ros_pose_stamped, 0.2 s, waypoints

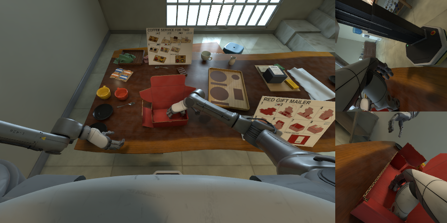R 554 -58 19, 7 1 -100, -10 100 1, 58, tips 12 13 134, 25 86 135, 6 88 135, -12 89 132. L 358 289 109, 50 -35 -79, 67 74 10, 64, tips 12 -11 134, 25 -91 135, 7 -91 135, -11 -92 131. Base. Head 0 57. Camera 122 2 757, 54 0 -84, 0 -100 0
right_pose: {position: {x: 0.5539, y: -0.0582, z: 0.0186}, orientation: {x: -0.048, y: 0.998, z: 0.006, w: 0.034}}
right_gripper: {position: 0.0578}
right_thumb: {thumb_x: 0.0125, thumb_y: 0.0133, thumb_z: 0.1340}
right_index: {index_x: 0.0249, index_y: 0.0863, index_z: 0.1349}
right_middle: {middle_x: 0.0065, middle_y: 0.0884, middle_z: 0.1351}
right_ring: {ring_x: -0.0116, ring_y: 0.0886, ring_z: 0.1316}
left_pose: {position: {x: 0.3576, y: 0.2888, z: 0.1088}, orientation: {x: 0.357, y: 0.878, z: -0.071, w: 0.313}}
left_gripper: {position: 0.0641}
left_thumb: {thumb_x: 0.0121, thumb_y: -0.0108, thumb_z: 0.1339}
left_index: {index_x: 0.0253, index_y: -0.0912, index_z: 0.1353}
left_middle: {middle_x: 0.0068, middle_y: -0.0909, middle_z: 0.1355}
left_ring: {ring_x: -0.0109, ring_y: -0.0916, ring_z: 0.1315}
base: {forward: 0.0000, left: 0.0000, turn_left: 0.000}
head: {pan: 0.000, tilt: 0.998}

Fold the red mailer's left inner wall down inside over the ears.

right_pose: {position: {x: 0.5536, y: -0.0605, z: 0.0109}, orientation: {x: -0.048, y: 0.998, z: -0.004, w: 0.034}}
right_gripper: {position: 0.0598}
right_thumb: {thumb_x: 0.0119, thumb_y: 0.0127, thumb_z: 0.1340}
right_index: {index_x: 0.0248, index_y: 0.0912, index_z: 0.1359}
right_middle: {middle_x: 0.0065, middle_y: 0.0887, middle_z: 0.1350}
right_ring: {ring_x: -0.0116, ring_y: 0.0885, ring_z: 0.1315}
left_pose: {position: {x: 0.3776, y: 0.2588, z: 0.0888}, orientation: {x: 0.357, y: 0.878, z: -0.072, w: 0.312}}
left_gripper: {position: 0.0631}
left_thumb: {thumb_x: 0.0125, thumb_y: -0.0115, thumb_z: 0.1338}
left_index: {index_x: 0.0253, index_y: -0.0914, index_z: 0.1353}
left_middle: {middle_x: 0.0068, middle_y: -0.0910, middle_z: 0.1355}
left_ring: {ring_x: -0.0109, ring_y: -0.0917, ring_z: 0.1315}
base: {forward: 0.0001, left: -0.0002, turn_left: -0.001}
head: {pan: 0.002, tilt: 0.997}
